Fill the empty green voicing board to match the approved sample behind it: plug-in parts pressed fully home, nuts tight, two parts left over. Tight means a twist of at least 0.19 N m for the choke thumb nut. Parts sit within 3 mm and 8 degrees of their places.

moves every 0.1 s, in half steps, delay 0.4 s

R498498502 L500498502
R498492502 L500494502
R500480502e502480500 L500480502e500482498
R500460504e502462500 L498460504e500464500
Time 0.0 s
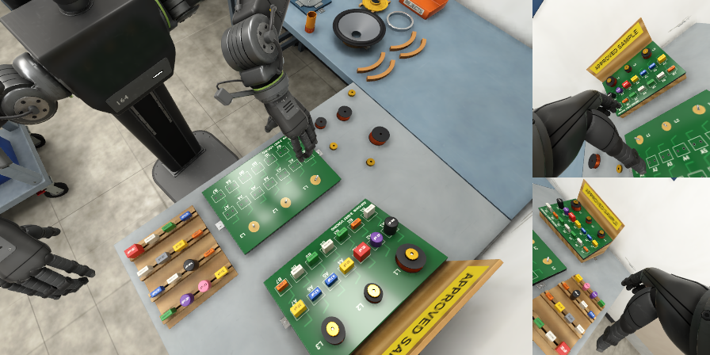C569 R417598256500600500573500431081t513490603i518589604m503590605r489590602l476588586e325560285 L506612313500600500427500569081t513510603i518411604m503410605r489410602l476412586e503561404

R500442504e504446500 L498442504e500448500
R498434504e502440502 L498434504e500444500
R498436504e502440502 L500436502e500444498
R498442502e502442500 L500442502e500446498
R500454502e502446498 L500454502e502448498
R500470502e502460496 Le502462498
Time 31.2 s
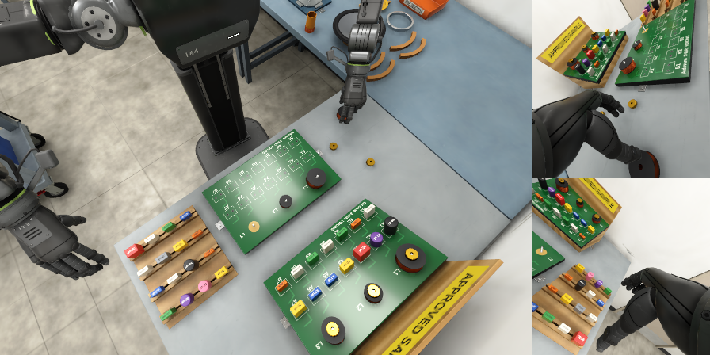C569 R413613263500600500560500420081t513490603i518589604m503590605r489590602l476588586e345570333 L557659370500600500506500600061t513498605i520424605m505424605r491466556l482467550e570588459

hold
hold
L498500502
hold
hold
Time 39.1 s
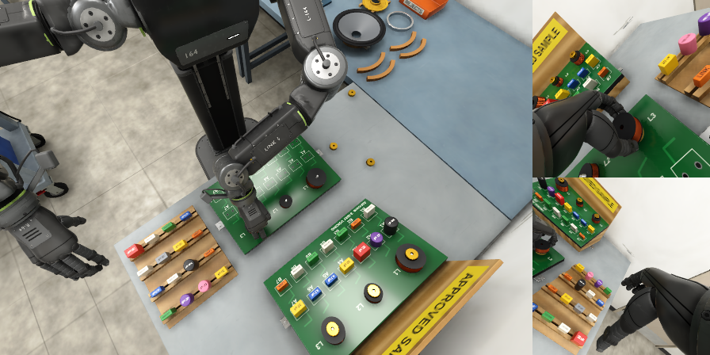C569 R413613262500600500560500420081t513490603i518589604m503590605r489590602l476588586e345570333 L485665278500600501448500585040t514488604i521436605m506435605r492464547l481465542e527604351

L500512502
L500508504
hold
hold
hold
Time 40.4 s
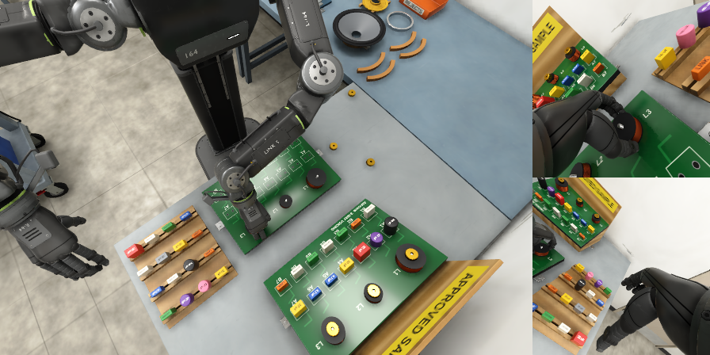C569 R413613262500600500560500420081t513490603i518589604m503590605r489590602l476588586e345570333 L485669279500600500448500585042t514489604i520435605m506435605r492464547l481465542e526608352

Lt499507500i500492500m500493500r500501503l500501503
Lt499503500r500501506l501502505
Li499499500
Lr500501504l500500503
Lr500501502l500500501
Ll500500501
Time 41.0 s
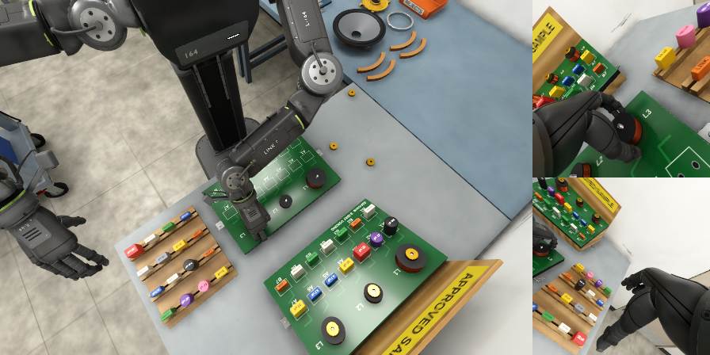C569 R413613262500600500560500420081t513490603i518589604m503590605r489590602l476588586e345570333 L485669278500600500448500585058t514497605i521426605m506426605r492464549l482466544e526608352

L502496504r500500501l500500501
Ll500500501
L502492504
L500478502500504500500
L504460506500508500500t500497500i500504500m500503500
L519444521498512500500t500492500i500509500m500509500e546454504
L540442542498514500500t500499500i500502500m500501500e573436513
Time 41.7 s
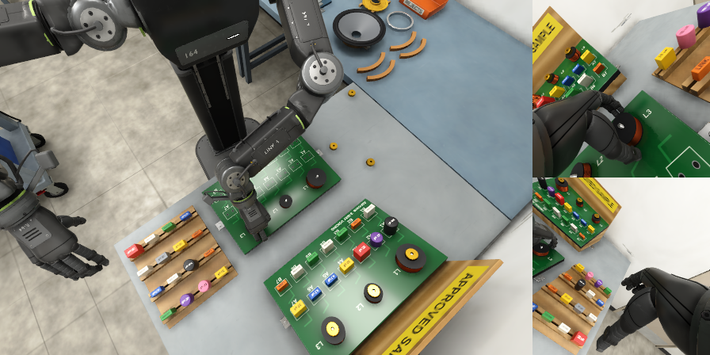C569 R413613262500600500560500420081t513490603i518589604m503590605r489590602l476588586e345570333 L485669279500600500448500585061t513498605i520424605m506424605r492466555l482467549e526608352

L565454571500516500500t500491500i500504500m500504500r500500499e602438534
L586472592502516502500t500499500i500502500m500502500r499500500e619454557
L599486606502514502500t500496500i500505500m500505500e625466577
L605496614502514502500t500496500i500505500m500505500r500500501
L605498616502514500500t500491499i500504500m500504499r500500499
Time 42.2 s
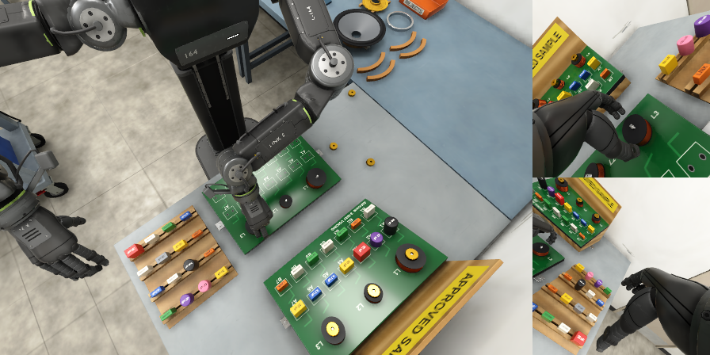C569 R413613262500600500560500420081t513490603i518589604m503590605r489590602l476588586e345570333 L487663280500600500452500588052t513494605i520429605m506429605r492466555l482467549e532603353

L605500616502514500500t500499500i500501500m500502500r501500500l501500501
L605500616502514500500t500496500i500503500m500503500l501500500e597478622
L605500616502516500500t500502500i501500500m500500501r500500501
L605500616502516500500
L605500616502516500500i500499500m500499500
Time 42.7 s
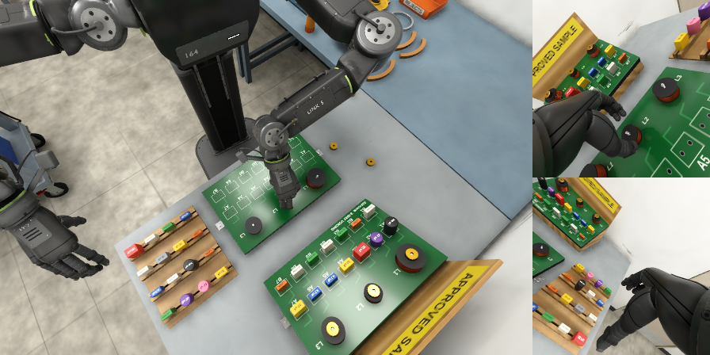C569 R413613262500600500560500420081t513490603i518589604m503590605r489590602l476588586e345570333 L506659300500600499462501592040t513487605i520435605m506434605r492466555l482467549e556596367

L607500614502514500500
L605502616502514500500e539478666
L605508614502514500500e525474667
L599518608502514500500
L576538585500514502500
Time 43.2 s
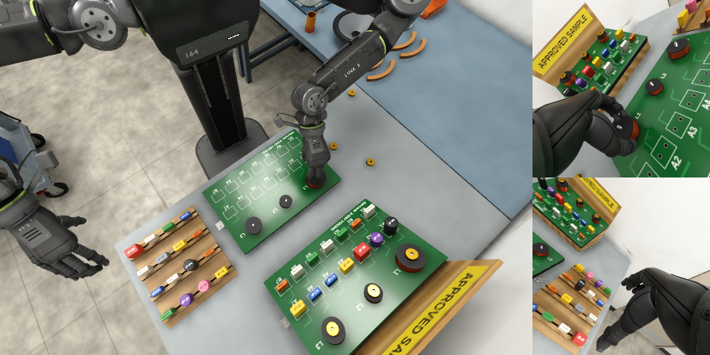C569 R413613262500600500560500420081t513490603i518589604m503590605r489590602l476588586e345570333 L525659319500600499471501596038t513486604i520435605m506435606r492466556l482467550e574592394

L551556558500514502500
L527562533500516500500
L513554515500514500500
L506536508
L500518504500506500500
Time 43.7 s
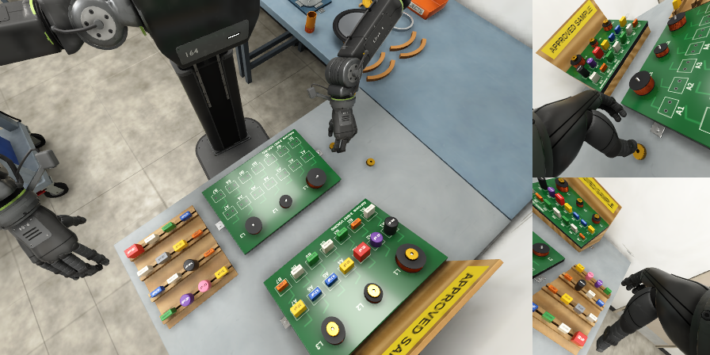C569 R413613262500600500560500420081t513490603i518589604m503590605r489590602l476588586e345570333 L547661342500600500481500598039t513487604i520435605m506435605r492466556l482467550e579589425

hold
hold
hold
hold
hold
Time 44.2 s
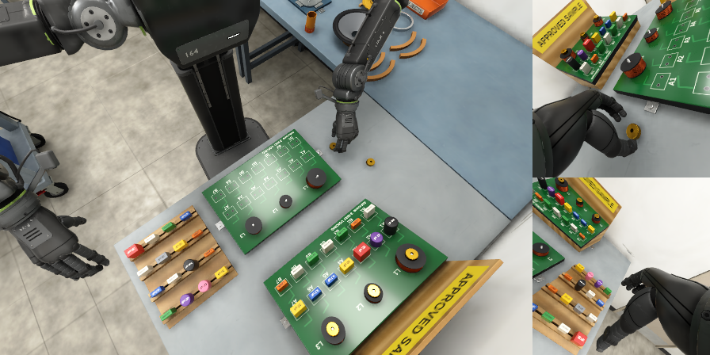C569 R413613262500600500560500420081t513490603i518589604m503590605r489590602l476588586e345570333 L550671346500600500489500599039t513487604i520435605m506435605r492466556l482467550e579591429

hold
L498500500
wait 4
L500512502
L500526502t500497500i500502500m500503500
L500530502t500495500i500505500m500505500
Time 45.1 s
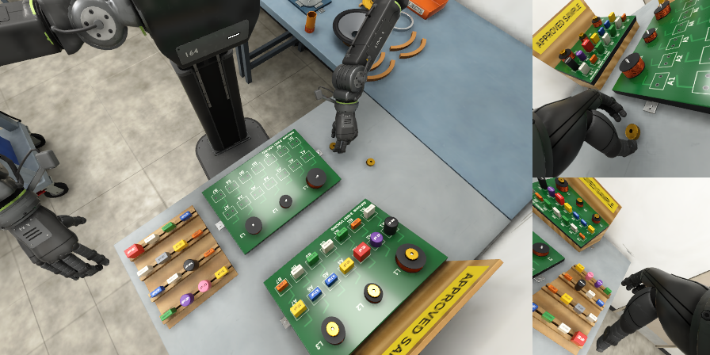C569 R413613262500600500560500420081t513490603i518589604m503590605r489590602l476588586e345570333 L550671346500600500490500600039t513487604i520435605m506435605r492466556l482467550e579592428

L500526502
Lt500496500i500504500m500505500
Lt500496500i500504500m500505500
Li500504500m500505500
Lt500496500i500504500m500505500
Lt500496500i500504500m500505500
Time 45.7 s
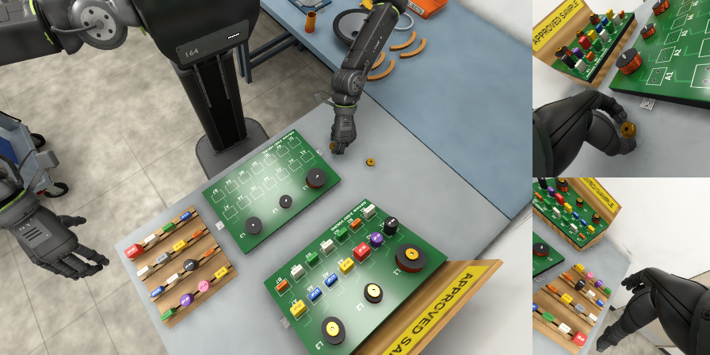C569 R413613262500600500560500420081t513490603i518589604m503590605r489590602l476588586e345570333 L550675346500600500490500600031t513483604i520439605m506439605r492466556l482467550e579593427

Lt500501500i500504500m499500500
Li500505500
L500498502500498500500t500496499i500501500m500503499
L500488502500494500500t501489498i499502499m500506498r500500498l500500499
L500472502500488500500t501488498l500500498
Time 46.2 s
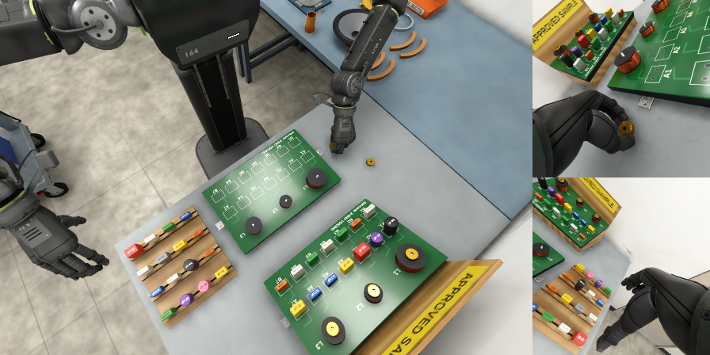C569 R413613262500600500560500420081t513490603i518589604m503590605r489590602l476588586e345570333 L550676346500600500490500600022t513479605i520444605m506445606r492466556l482467550e579594427

L498448502500484500500t500491498r500500497
L494428496500482500500t500491498i500503499l500500498
L477414479500480500500t500490498i500505499m500506498r500500498l501500498e503474480
L456414458500480500500t500489498r500500498
L433436431500480500500t500487497m500507498r500500498l500500498
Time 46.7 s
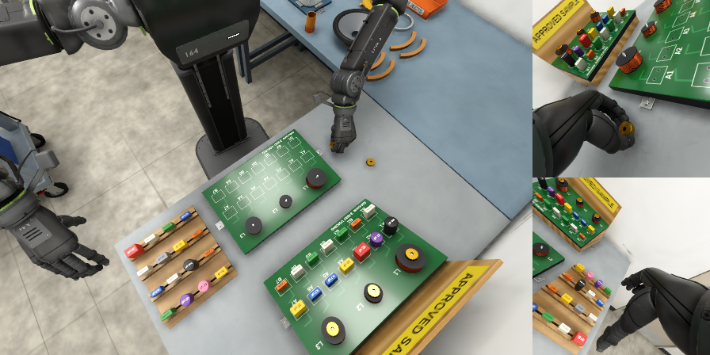C569 R413613262500600500560500420081t513490603i518589604m503590605r489590602l476588586e345570333 L550674346500600500488500599020t513478604i520446605m505446605r492466554l482467549e579594427

L416462414500480498500t501486496i499506498m500508497r500500498l500500498
L404482402500480500500t501485496r500500498e479510337
L400492398500480500500m499509496r500500498l500499498
L398496398500480500500r500499498
L396498398500482500500e433508337
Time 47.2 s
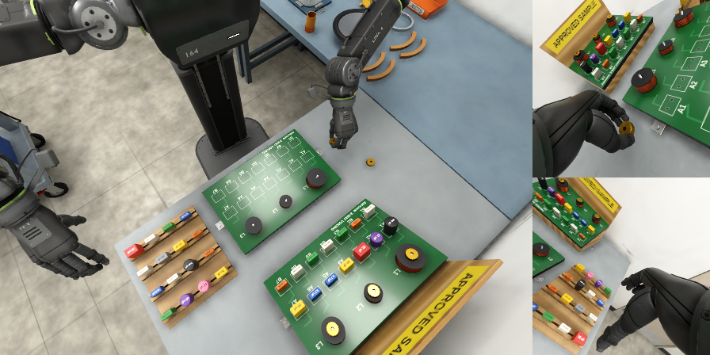C569 R413613263500600500560500420081t513490603i518589604m503590605r489590602l476588586e345571333 L545660340500600500474500597019t513478605i520446605m505446606r492466551l483467546e579590422

L396498398498482500500e419484339
L396496398498482500500e403456342
L400496398498480500500r499499499l500499499e390446353
L400496398498480498500e382462371
Re502500498 L402496398498480498500e375490391
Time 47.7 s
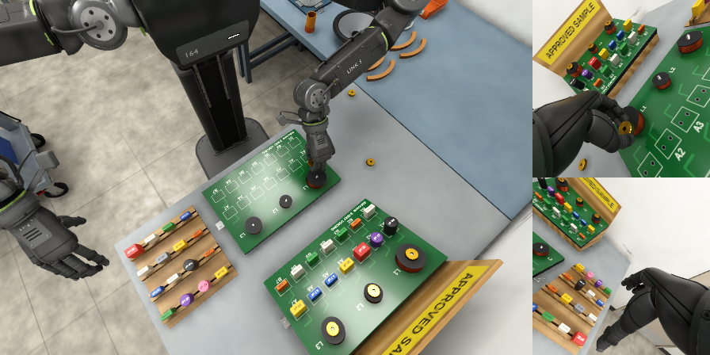C569 R413613262500600500560500420081t513490603i518589604m503590605r489590602l476588586e345570333 L526658320500600501461499592019t513478605i520446605m504446605r492466548l482466544e572593390

L402496398498480500500e374510405
L404496402498480500500
L408500408498480500500
L421504421498482500500e392552455
L435510439498482500500e405560468
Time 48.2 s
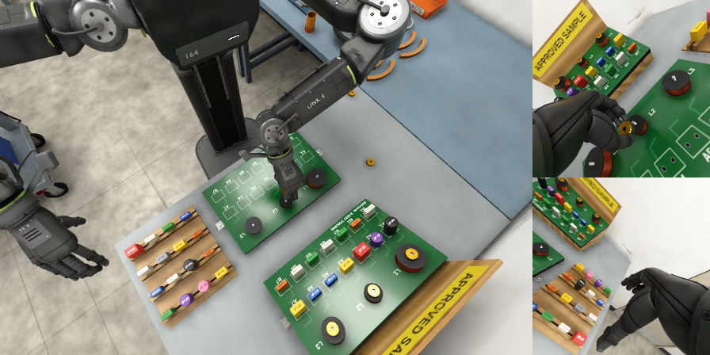C569 R413613262500600500560500420081t513490603i518589604m503590605r489590602l476588586e345571333 L505658299500600501450499586019t513478605i520446605m504446605r491465547l482465543e551586362

L460516462498482500500e431554483
L479520481498482500500e452542492
L494516494498486500500
hold
hold
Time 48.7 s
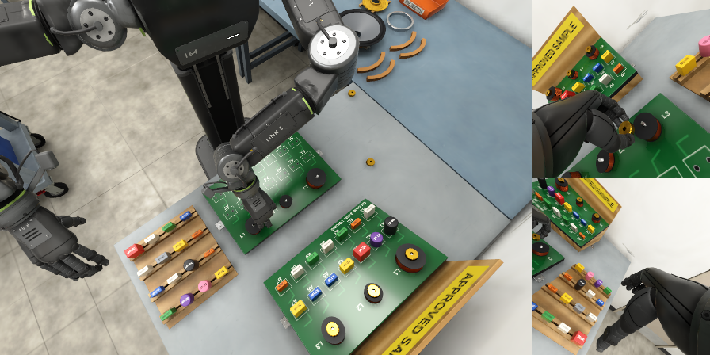C569 R413613262500600500560500420081t513490603i518589604m503590605r489590602l476588586e345570333 L488659281500600501439499579019t513478605i520446605m504446605r491465547l482465543e528592349

hold
hold
hold
hold
L502498504
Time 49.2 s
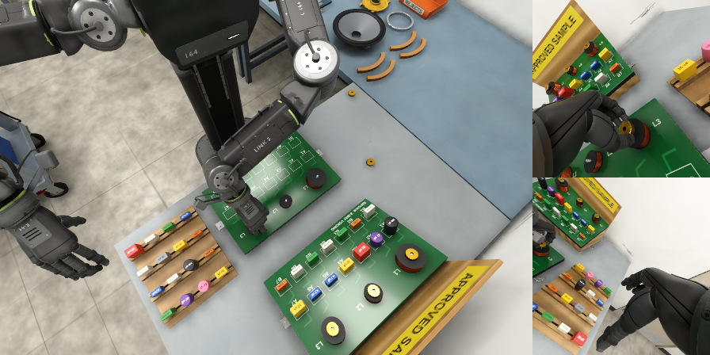C569 R413613262500600500560500420081t513490603i518589604m503590605r489590602l476588586e345570333 L485661279500600501432500573019t513478605i520446605m504446605r491465547l482465543e522598348

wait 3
L502498502
L504498500
L506500500
L504502500
hold
L500502502
L500504504
L500508504
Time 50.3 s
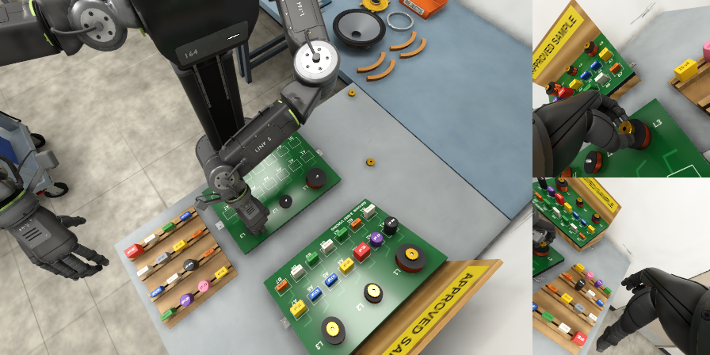C569 R413613262500600500560500420081t513490603i518589604m503590605r489590602l476588586e345570333 L485661278500600500432500573019t513478605i520446605m504446605r491465547l482465543e522598348

L502510504t500485495m501508497r500499499
L502510502
Le496514502
hold
hold
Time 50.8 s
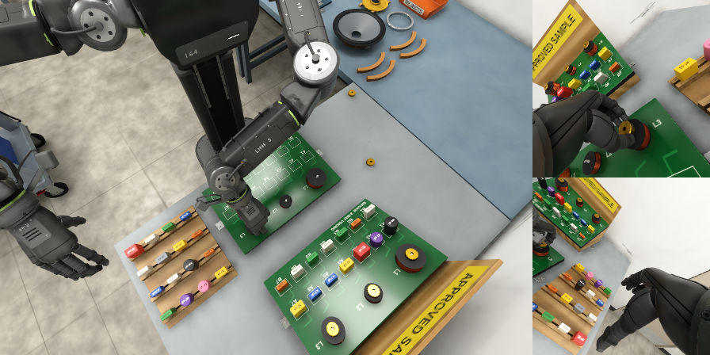C569 R413613262500600500560500420081t513490603i518589604m503590605r489590602l476588586e345570333 L486663278500600500432500573019t513478605i520447605m504446605r491465547l482465543e522598348

hold
hold
L502500504500506500500
L500500506500518502500e516512507
L500502506500556502500e549524522
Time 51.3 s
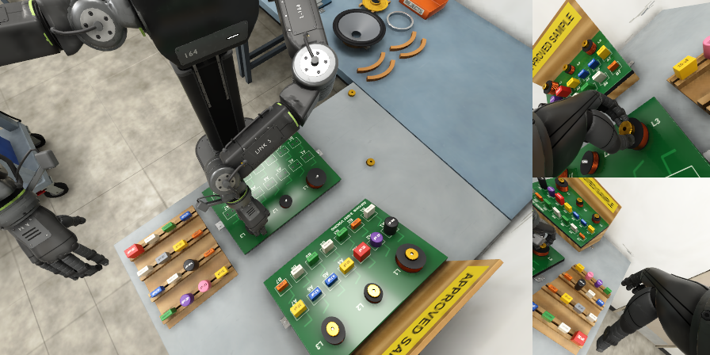C569 R413613262500600500560500420081t513490603i518589604m503590605r489590602l476588586e345570333 L486664278500600500432500573019t513478604i520447605m506446605r491464547l482465542e522600349

L502502506500596502500
L502500506500628500500
L502500506498642500500
L502502506498644502500
L502502506498640502500t499488497i499505499m499507498
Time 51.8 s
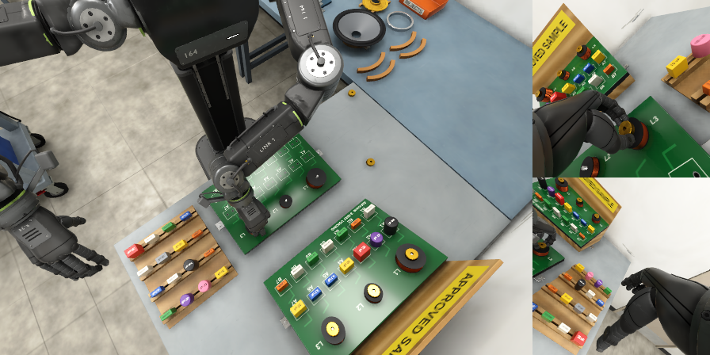C569 R413613262500600500560500420081t513490603i518589604m503590605r489590602l476588586e345570333 L485664278500600501439499579019t513478604i520447605m506446605r491464547l482465542e524601350

L502500504496610504500t500495499i500503499m500504499
L502498502496570504500t500501500i500501500m500501500
L502498502496528504500t500502500i500499500m501500500
L502500502498496502500t500503500m500499500
L500502504500452500500t500503500i500498500m500498500e496514502
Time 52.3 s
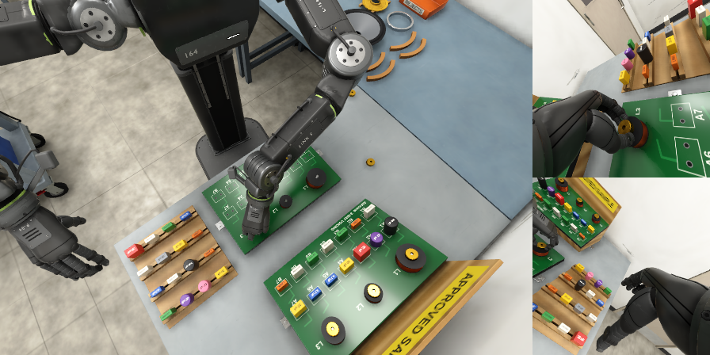C569 R413613262500600500560500420081t513490603i518589604m503590605r489590602l476588586e345569333 L485664279501600502525498597019t514477604i520445605m506445605r491464547l482465542e539601356

L500500504502408500500t500505500i500496499m500495499
L500498502500376500500t499505500i500492499m500492499r500500501l500501501
L502496500498358498500i499493500m499492499r500502505l500502505e439522475
L502494500496350498500i500496500m499496500r500501504l500501503
L500496500496350496500i500500501m500500501r500501506l501501505e394488455
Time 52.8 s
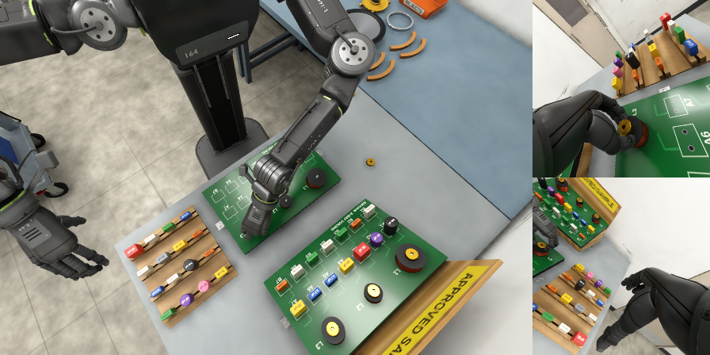C569 R413613262500600500560500420081t513490603i518589604m503590605r489590602l476588586e345569333 L486664279500600501540499592025t514481604i520443605m506442606r491464547l482465542e541601357

L498494502496384496500e406470458
L500494502496430496500m500501500r500501504l501501503
L502494504498468496500r500500502
Ll500500501
Lr500500501l500500501
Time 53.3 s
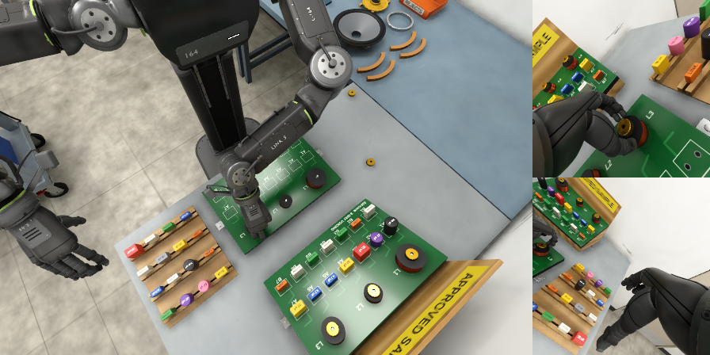C569 R413613262500600500560500420081t513490603i518589604m503590605r489590602l476588586e345570333 L486665279498600502457497590037t513485604i520436605m505435605r491465551l482466546e530605353

hold
L500498502
L508498494
L517498485
L523498487
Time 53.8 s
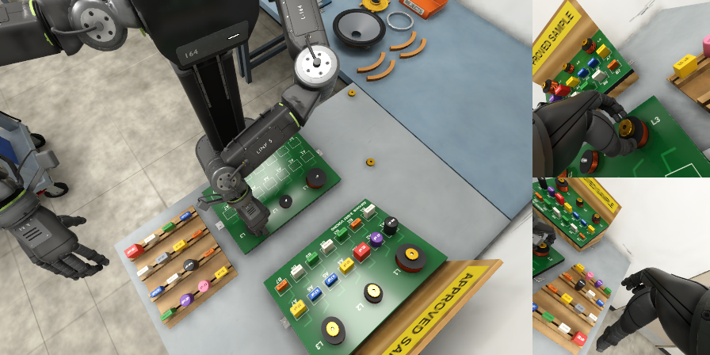C569 R413613262500600500560500420081t513490603i518589604m503590605r489590602l476588586e345570333 L486664279500600500432500573036t513485604i520437606m505436605r491466555l482467550e522601349

L526498495
L528498501t499497500
L530500499t498494500
L528500491t498491500
L525500483t499489500
